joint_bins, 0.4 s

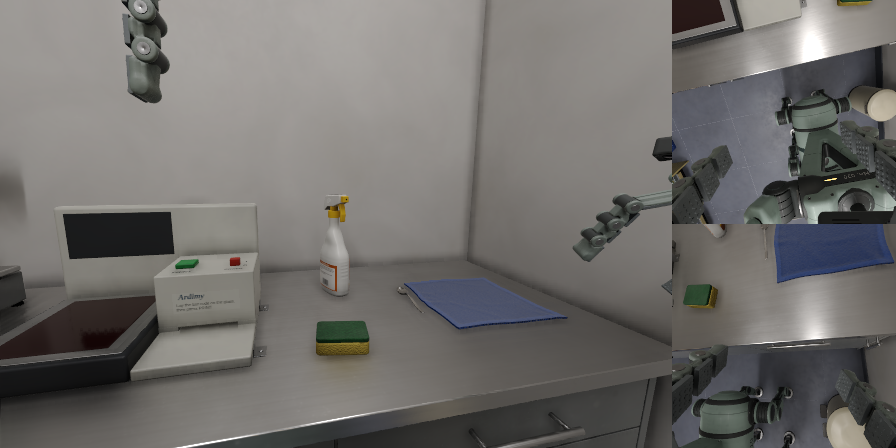R joints 66 98 -23 106 -66 99 -142, 412 -446 188, 45 25 -86, -22 -90 -38, 116. L joints 162 27 -115 78 -31 115 -130, 385 132 360, 0 0 -100, 0 -100 0, 116. Torso joints 294. Camera 159 -19 304, 97 -20 -15, -21 -98 0

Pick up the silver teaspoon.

143 95 104 140 95 115 119 255 128 129 128 130 128 127 129 255 130
